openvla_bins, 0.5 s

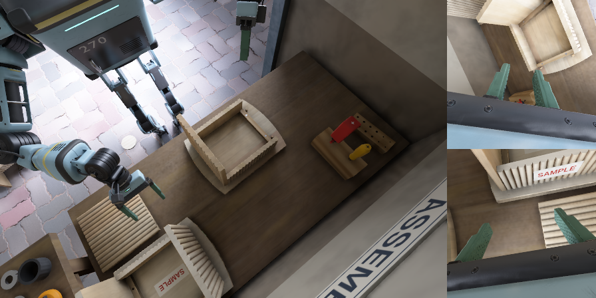R -253 192 756, 45 72 54, -78 61 -17, 100. L 58 -262 619, -3 82 57, 15 -56 81, 37. Base. Camera 880, -6 -33 -94

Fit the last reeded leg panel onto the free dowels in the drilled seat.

128 128 128 128 128 128 231 128 128 128 128 128 128 87 124 67 125
